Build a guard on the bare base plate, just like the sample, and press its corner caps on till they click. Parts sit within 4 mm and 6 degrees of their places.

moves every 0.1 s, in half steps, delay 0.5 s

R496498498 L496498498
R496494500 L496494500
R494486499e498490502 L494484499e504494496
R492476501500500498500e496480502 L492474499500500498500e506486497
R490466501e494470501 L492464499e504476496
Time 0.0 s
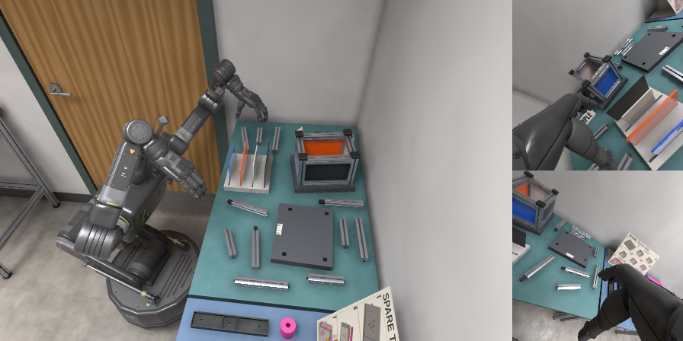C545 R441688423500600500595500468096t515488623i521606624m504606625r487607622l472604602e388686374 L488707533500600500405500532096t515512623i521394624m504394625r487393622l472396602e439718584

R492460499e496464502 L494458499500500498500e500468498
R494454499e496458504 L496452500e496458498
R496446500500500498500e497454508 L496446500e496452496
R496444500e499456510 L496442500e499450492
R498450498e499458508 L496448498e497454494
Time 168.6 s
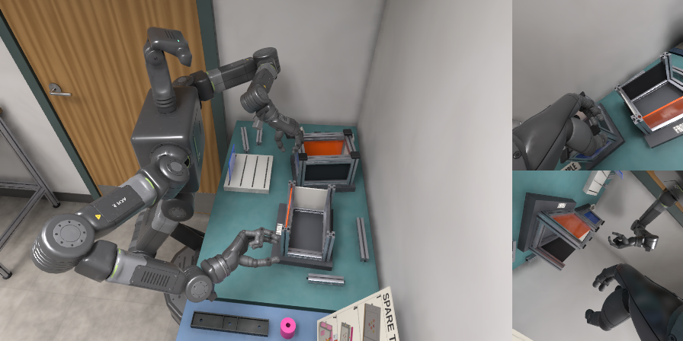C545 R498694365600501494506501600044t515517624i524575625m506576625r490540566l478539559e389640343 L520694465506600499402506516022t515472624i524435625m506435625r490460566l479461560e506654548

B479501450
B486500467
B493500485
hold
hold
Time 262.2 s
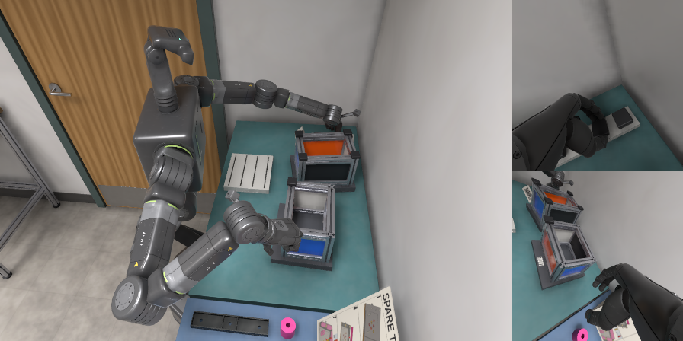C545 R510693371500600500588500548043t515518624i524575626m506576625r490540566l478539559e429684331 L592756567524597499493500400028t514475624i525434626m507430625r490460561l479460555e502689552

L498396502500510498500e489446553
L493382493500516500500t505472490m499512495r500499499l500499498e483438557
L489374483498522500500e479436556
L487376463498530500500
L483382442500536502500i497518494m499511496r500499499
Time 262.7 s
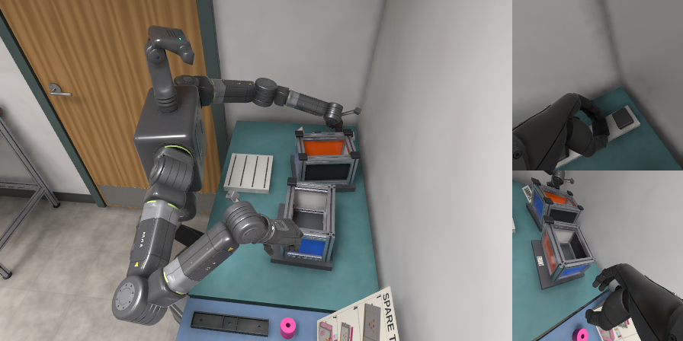C545 R511693371500600500588500547043t515518624i524575626m506576625r490540566l478539559e429684331 L592749567524597498492500400027t515475624i525434626m507431625r490459557l478459553e502685556

L477400420500540502500
L473416401498542500500
L470438389498542500500e495470508
L468450381500544502500
L467462377500546502500
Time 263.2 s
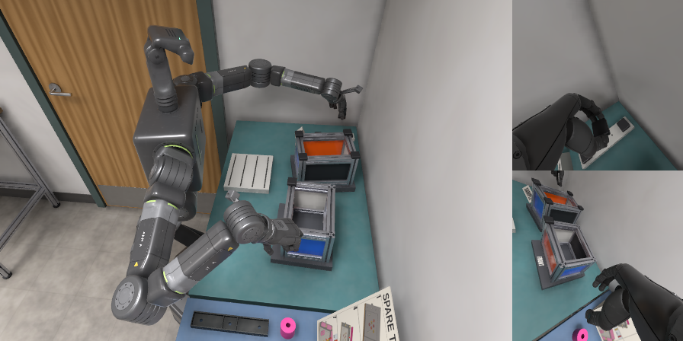C545 R510693371500600500588500548043t515518624i524575626m506576625r490540566l478539559e429684331 L589716557523597492467500405027t517475624i525434626m506432625r490458556l478458551e497671568

L465468374498546502500
L465474374498546500500e514488479
L465478372498544500500e516486473
L465482372500544500500
L465486372500544502500
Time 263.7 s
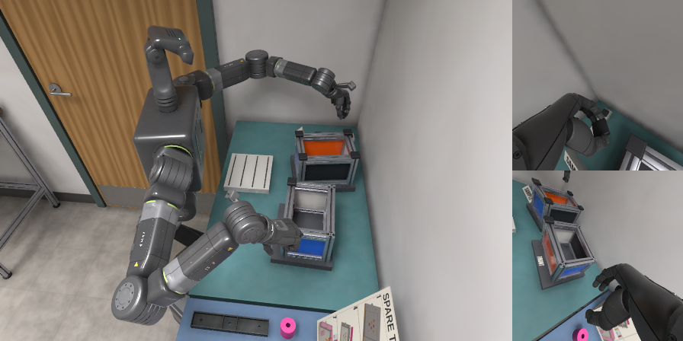C545 R510693371500600500588500548043t515518624i524575626m506576625r490540566l478539559e429684331 L582703531519597485437500422027t517475624i525434626m506432625r490457556l478458551e497664570

L467488375498544502500
L467490375498544500500e524498450
L465496372498542500500t502472490e525494442
L465498372500542500500e526494432
L465504374500540500500e524500428
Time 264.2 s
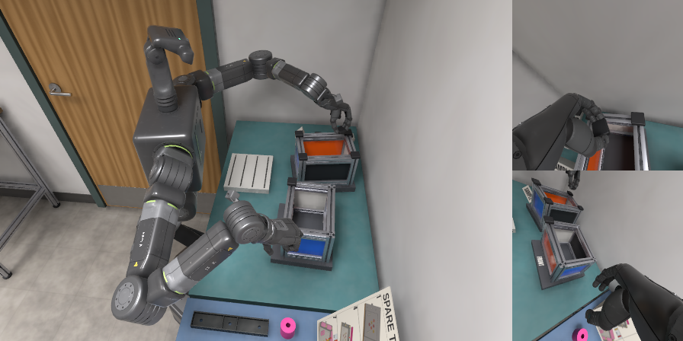C545 R510693371500600500588500548043t515518624i524575626m506576625r490540566l478539559e429684331 L573698497511597479412500452027t517475624i525434626m506432625r490457556l478458551e502662561

L467516379498540500500e520512431
L471534395498536502500e515522441
L480548426498530500500
L489556463500520500500
L495552486498512500500
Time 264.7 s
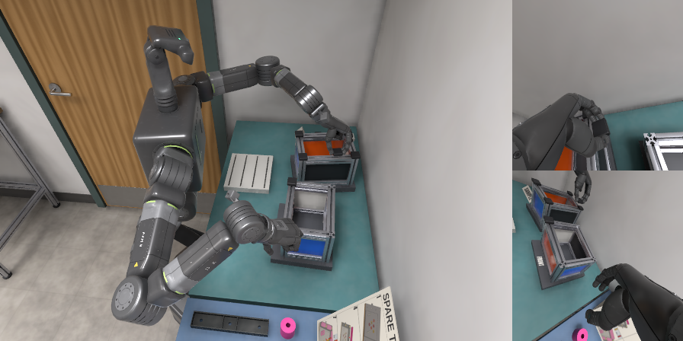C545 R510693371500600500588500548043t515518624i524575626m506576625r490540566l478539559e429683331 L564698464502597477401499488027t516475624i525434626m506432625r490457556l478458551e508661546

L498536500
L498518504
hold
hold
L502500502500498500500
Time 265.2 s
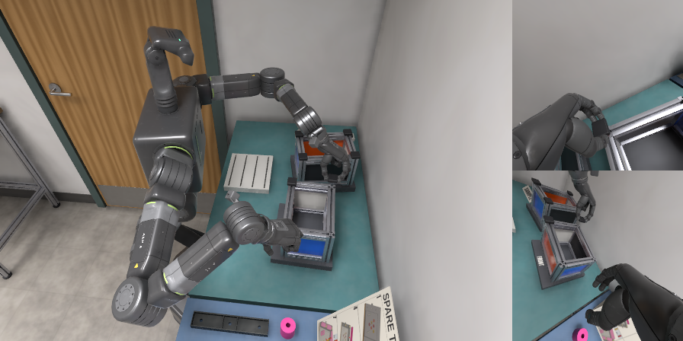C545 R510693371500600500588500548043t515518624i524575626m506576625r490540566l478539559e430684331 L560711447496597476401498511027t516475624i525434626m506432625r490457556l478458551e510668537

L502502502500494498500
L502504502
L500504502
L500504502
L498504502i496519494m500510497
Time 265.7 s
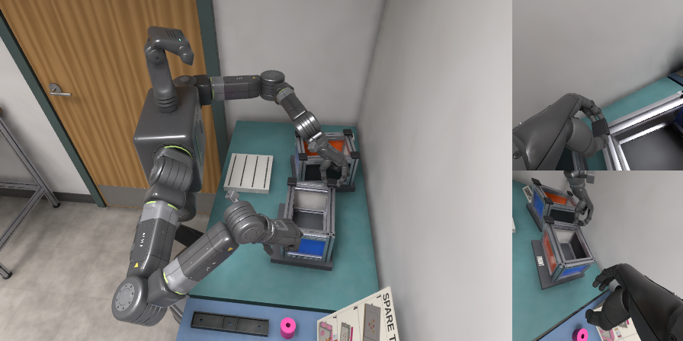C545 R510693371500600500588500548043t515518624i524575626m506576625r490540566l478539559e429684331 L560712447496597476401499511027t516475624i525434626m506432625r490457556l478458551e510670537

L498506502
L500506502
L500506504
L500506502
hold
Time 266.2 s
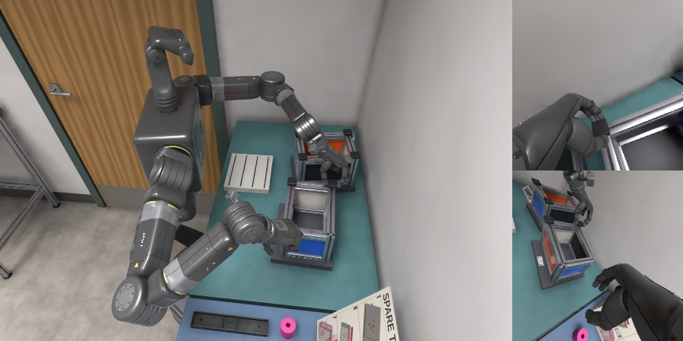C545 R510693371500600500588500548043t515518624i524575626m506576625r490540566l478539559e429684331 L560713447497597476400499509027t516475624i524434626m506431625r490457556l478458551e510671536

L498500502
hold
hold
hold
Lt501486496i499510497m500505498
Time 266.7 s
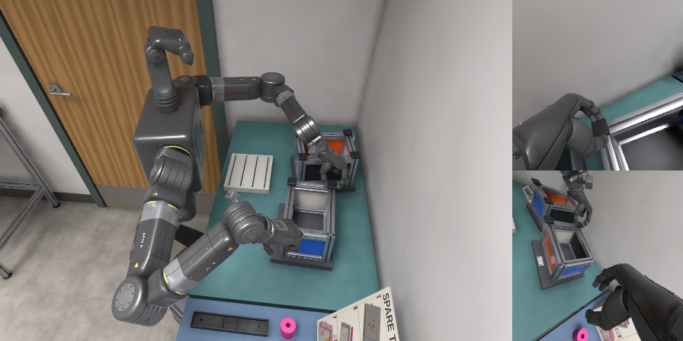C545 R510693371500600500588500548043t515518624i524575626m506576625r490540566l478539559e429684331 L560715447497597476400499509027t516475624i523433626m506431625r490457556l478458551e510672536

Lt500501500i500501500m500501500
Li500499500m500499500
Lt500501500i500498500m500498500
Lt500501500i500497500m500497500
Lt500502500i500497500m500497500
Lt500505500i500493500m500494500r500500503l500501503
Lt500504500i500495499m500497500r500501504
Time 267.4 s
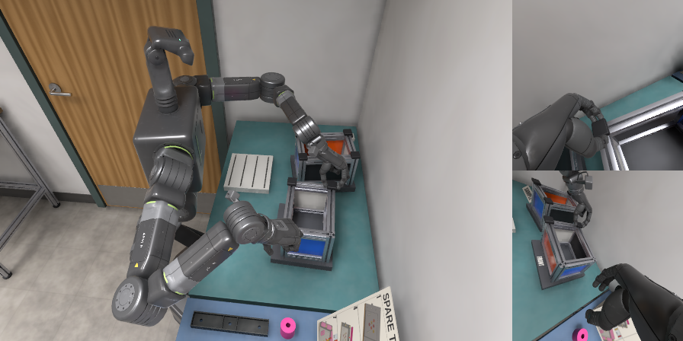C545 R510693371500600500588500548043t515518624i524575626m506576625r490540566l478539559e429684331 L560715447497597476400499509031t516477624i524432626m506430625r490457556l478458551e510672536

Lr500502507l501502506
Ll500501504
L500496502r499500503l500500503
L500490502r500500502l500500502
L500484502r500500502
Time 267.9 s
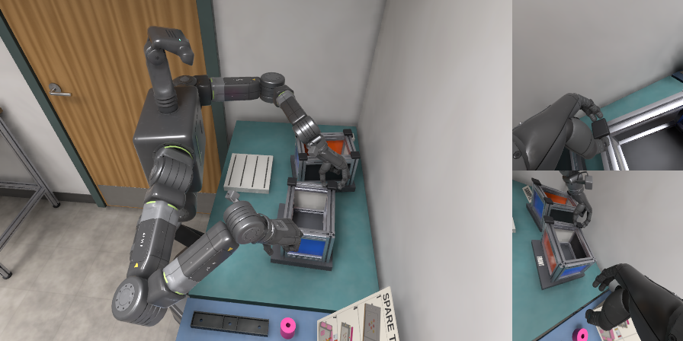C545 R510693371500600500588500548043t515518624i524575626m506576625r490540566l478539559e429684331 L560715447497597476400499509041t515481624i524425626m506424625r490458559l478459553e510672536

L498478502
L488478503t500499500r500500502l501500501
L472482502
L462490503e499486506
L464496503l500501501e500490504
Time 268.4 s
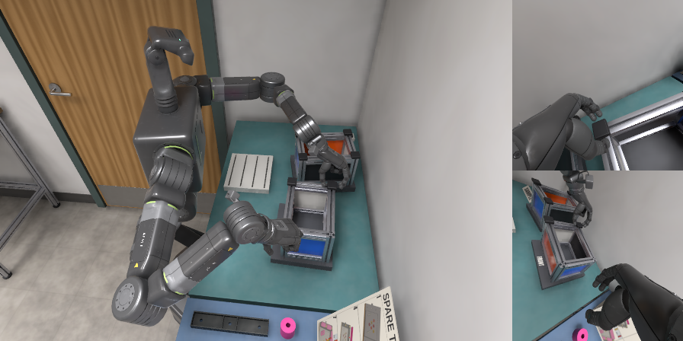C545 R510693371500600500588500548043t515518624i524575626m506576625r490540566l478539559e429684331 L560714447497597476400499509042t515482624i524425625m506425625r490459565l478460558e510671536

L474500502500500498500r500501500
hold
hold
L500498504
hold
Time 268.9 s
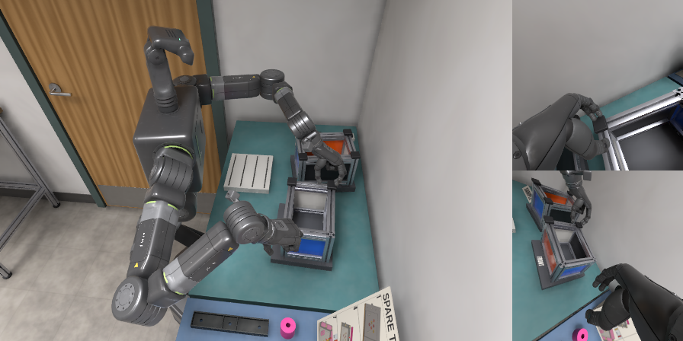C545 R510693371500600500588500548043t515518624i524575626m506576625r490540566l478539559e429684331 L554711447498597476400500509041t515481624i524425625m506425625r490459566l479461559e510669538

hold
L500502502
L500508502
L498510502
L498512502
L498516502
L498520502
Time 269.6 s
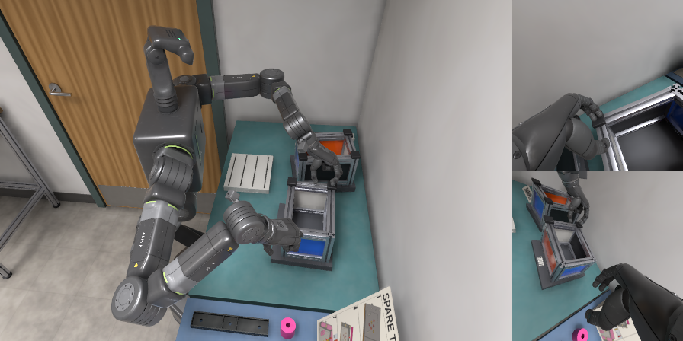C545 R510693371500600500588500548043t515518624i524575626m506576625r490540566l478539559e429684331 L553711447498597476400500509041t515481624i524425625m506425625r490460566l479461560e510669539

L498522502m500498502
L498526502502500504500
L496530502m500497503
L502500502500500500500m500496504
Lm500495505
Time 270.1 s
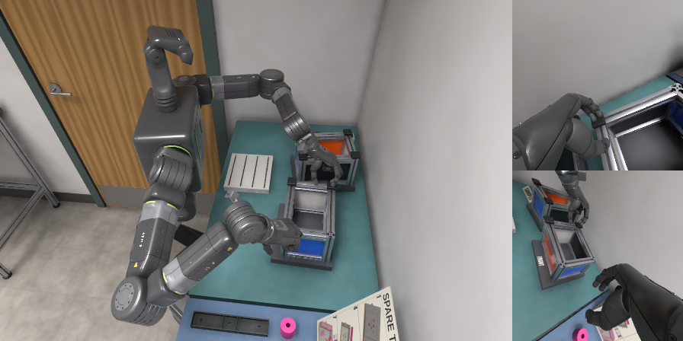C545 R510693371500600500588500548043t515518624i524575626m506576625r490540566l478539559e429684331 L553712447500597476400502509040t515481624i524425625m506427623r490460566l479461560e510670539

Lm499495504
hold
hold
hold
R502496502 L500502502m500496501
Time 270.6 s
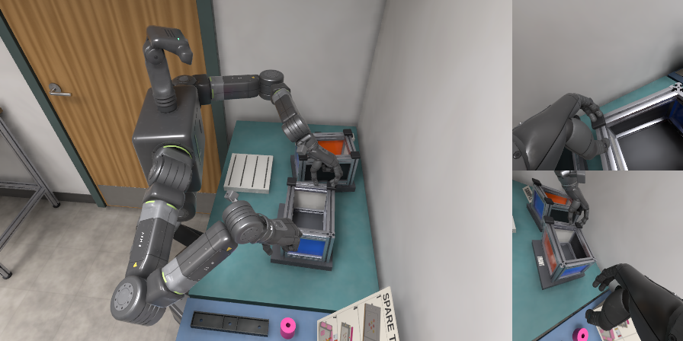C545 R510693371500600500588500548043t515518624i524575626m506576625r490540566l478539559e429684331 L553712447501597476400504509041t515481624i524425625m507426625r490460566l479461560e510670539

R502480502 L500476504
R500462502 L499446510
R500450504 L497416538m500500499
R498452504 L492410568m500502498e485448557
R498464504 L492410596m500503498
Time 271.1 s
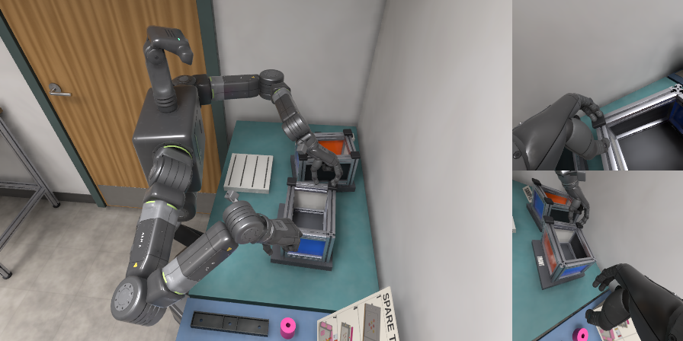C545 R510693371500600500588500548043t515518624i524575626m506576625r490540566l478539559e429684331 L553712447501597476400503509041t515481624i524425625m506424627r490460566l479461560e510670539

L491418608
L490430616
L490434612
L493444602
L494456586
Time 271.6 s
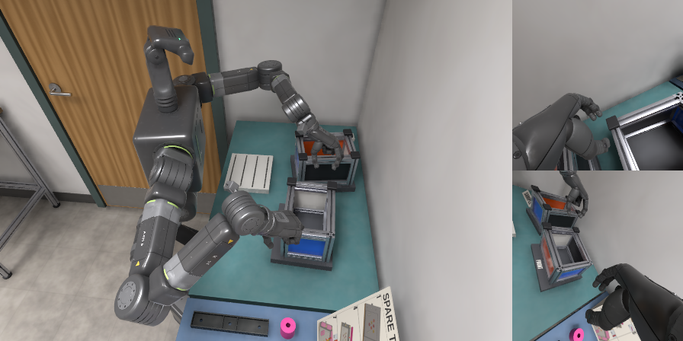C545 R510683371500600500588500548043t515518624i524575626m506576625r490540566l478539559e433678330 L552692461501597476400503508041t515481624i524425625m506424625r490460566l479461560e507660549

L495476552
hold
hold
hold
hold
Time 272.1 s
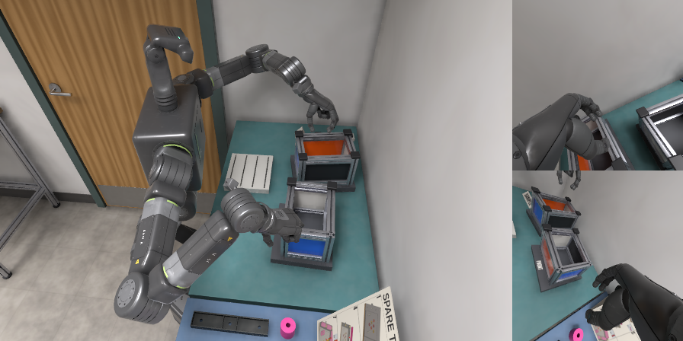C545 R510683371500600500588500547043t515518624i524575626m506576625r490540566l478539559e433678330 L551678485501597476400503508041t515481624i524425625m506425625r490460566l479461560e496656569

hold
R499498506 L499500506
R501498506
hold
hold
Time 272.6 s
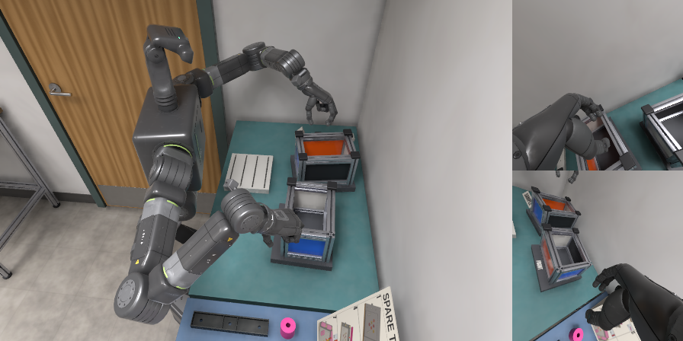C545 R510683371500600500588500547043t515518624i524575626m506576625r490540566l478539559e433678330 L550678487500597476400502509041t515481624i524425625m506425625r490460566l479461560e495656570

hold
B500500499
L500498502 B500500491
B500500476
B500500458
B499501445
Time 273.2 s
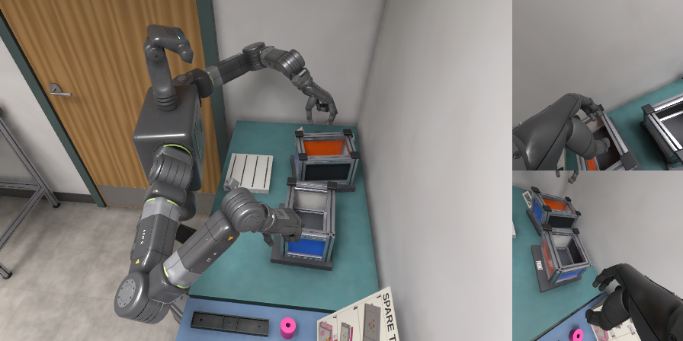C545 R511683371500600500588500548043t515518624i524575626m506576625r490540566l478539559e433678330 L550678487500597476400502509041t515481624i524425625m506425625r490460566l479461560e495656571

B499501435
B499500430
B500500429
B500501435
B500501445
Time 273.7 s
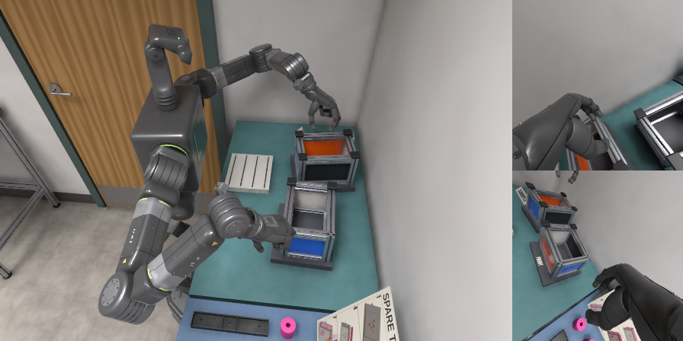C545 R498683362500600500593500536043t515518624i524575626m506576625r490540566l478539559e418678331 L552678471497597476402502521041t515481624i524425625m506425625r490460566l479461560e506656563

B499500460
B500500476
hold
hold
hold
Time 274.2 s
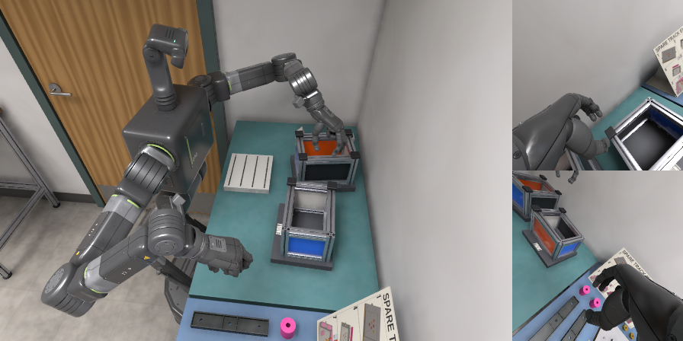C545 R472683349500600500599500514043t515518624i524575626m506576625r490540566l478539559e387678337 L550678444492597478410502543041t515481624i524425625m506425625r490460566l479461560e526656543

hold
hold
hold
L526500518502498500500t500503500i500497500m500497500
L557502537502494498500
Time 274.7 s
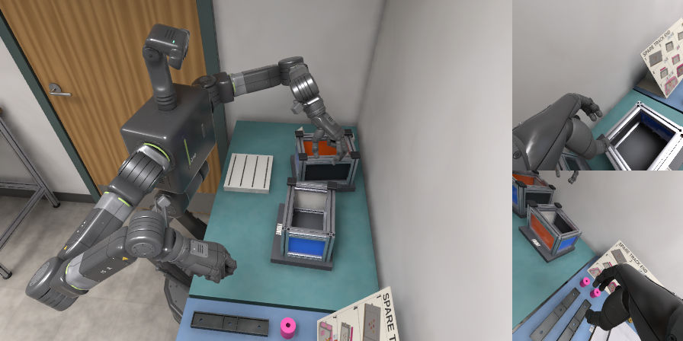C545 R469683348500600500599500511043t515518624i524575626m506576625r490540566l478539559e381678339 L549678441491597478411502545041t515481624i524425625m506425625r490460566l479461560e529656539

L579504565502492498500i500498500
L583506586504490498500
L583506606504490498500
L574508615504490498500e474508564
L566510620506490499500e470506566
L562510622506490497500e468502561
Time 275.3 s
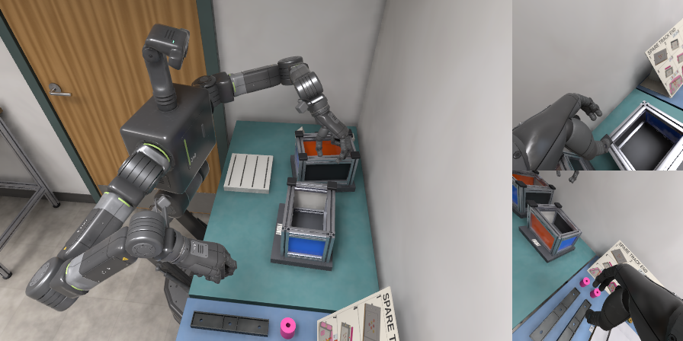C545 R469683348500600500599500511043t515518624i524575626m506576625r490540566l478539559e381678339 L558678447493597479410502543046t515483624i524422625m506422625r490460566l479461560e528658543

L555512625506488499500
L551512625506488499500
L547516629506488499500
L543518628506490499500
L537520630506490499500
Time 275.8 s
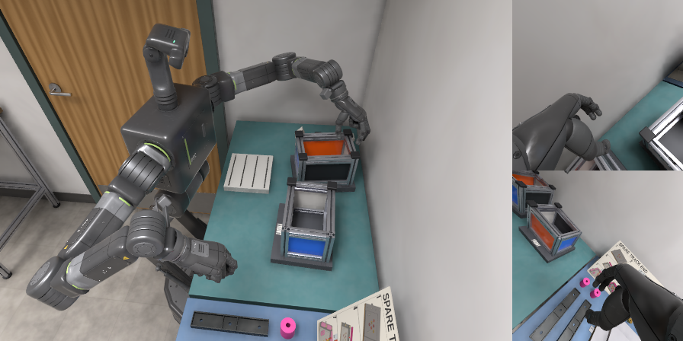C545 R469683349500600500599500511043t515518624i524575626m506576625r490540566l478539559e381678339 L576680473495598483406502535046t515484624i524422625m506422625r490460566l479461560e521660559

L535522632506488499500
L531528629506488499500e460506543
L527530627506488499500e460504539
L523538628506488499500e465502535
L519546624506490499500
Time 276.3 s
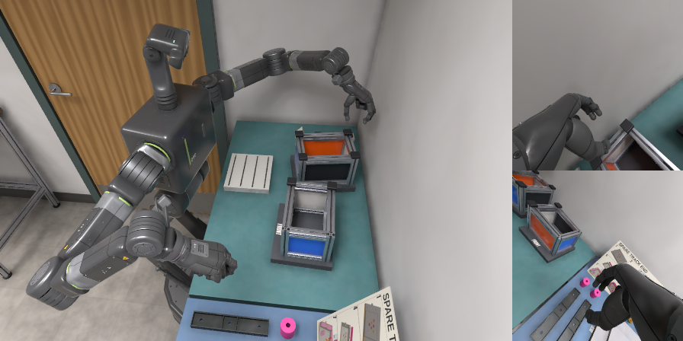C545 R469683349500600500599500511043t515518624i524575626m506576625r490540566l478539559e381678339 L588685505498599487404501526046t515484624i524422625m506422625r490460566l479461560e512663572

L518560620506490499500
L516572614506488499500
L514588596506488501500
L515602578506490501500
L519616556506492499500
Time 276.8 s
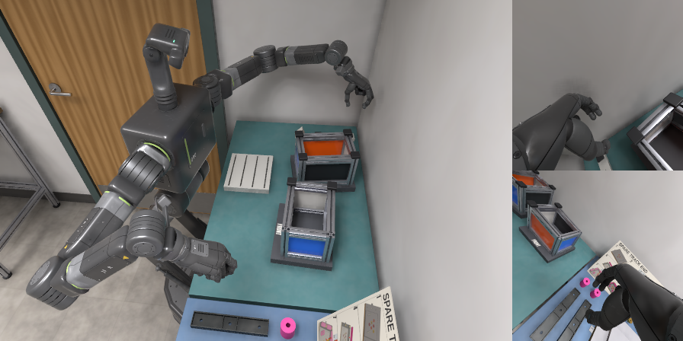C545 R469683349500600500599500511043t515518624i524575626m506576625r490540566l478539559e381678339 L595693538499600492401501516046t515484624i524422625m506422625r490460566l479461560e503664582

L523624536504494498500
L527622516504494498500
L530614505e535536467
L524596498e529530468
L516574495500498500500
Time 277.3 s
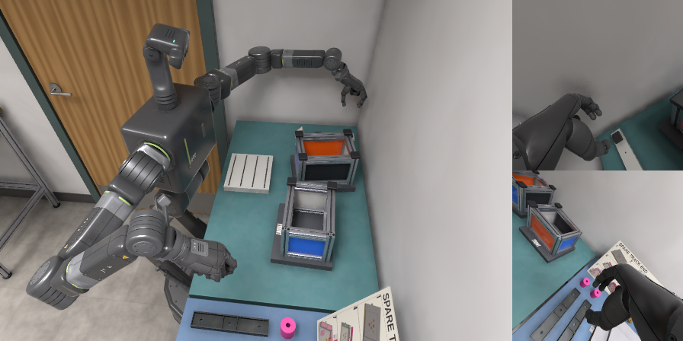C545 R469683349500600500599500511043t515518624i524575626m506576625r490540566l478539559e381678339 L599715564500600497400500507046t515484624i524422625m506422625r490460566l479461560e499670584

L511542493
L509518493m501495500
Lm501494501
hold
Lm500493501
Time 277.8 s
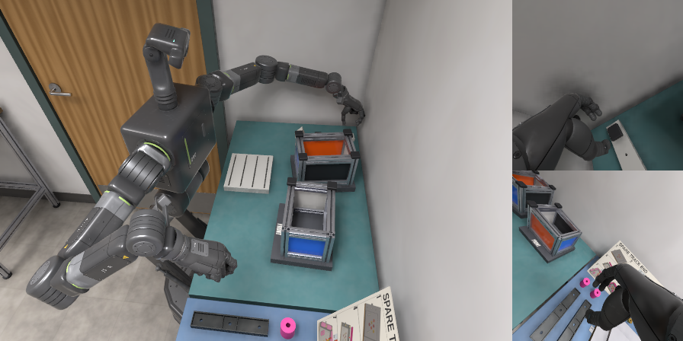C545 R469683349500600500599500511043t515518624i524575626m506576625r490540566l478539559e381678339 L604743568501600499400501504045t515484624i524422625m506425625r490460566l479461560e505678578

L509510491t500498500m500499500
L509526491t500493499i500503500m500503499r500500499l500499499
L507540491t500487498i500506499m500505498r500500497l501500497
L507542493t499500500i500502500m500497500r500499500l501500500
L505534494t500504501m500493501r500500501l500500501
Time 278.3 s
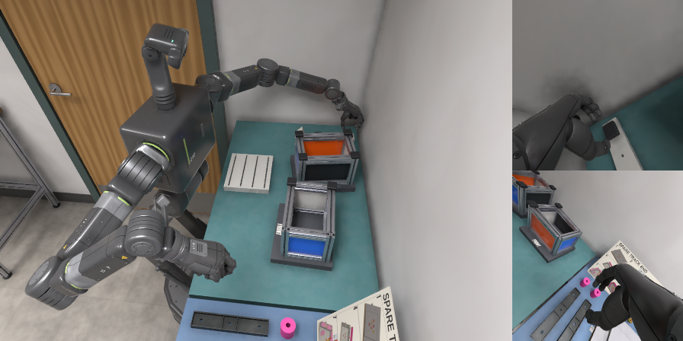C545 R468683349500600500599500511043t515518624i524575626m506576625r490540566l478539559e381678339 L605747568502600499400502503045t515484624i524422625m506425626r490460566l479461560e505679578

L505524494m500490502
L505512492m500491501
L507504493m500491500
hold
Lt500502500m500491500
